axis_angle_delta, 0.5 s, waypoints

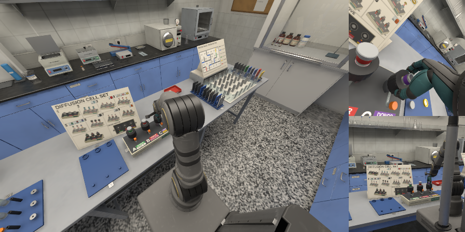R 486 -126 124, -1 -1 -100, 95 -33 -1, 46, tips 14 10 105, 18 70 106, 3 69 105. Base. Camera 2 110 697, 54 -42 -73, -61 -79 0

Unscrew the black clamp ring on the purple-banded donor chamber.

position: 0.2 -0.1 0.1; rotation: 0.01 -0.01 1.00 44.3; gripper: 3.1; thumb: 0.1 1.9 -0.3; index: -0.1 -1.3 -0.1; middle: 0.0 -0.6 -0.1
base: 0.0 0.0 0.0
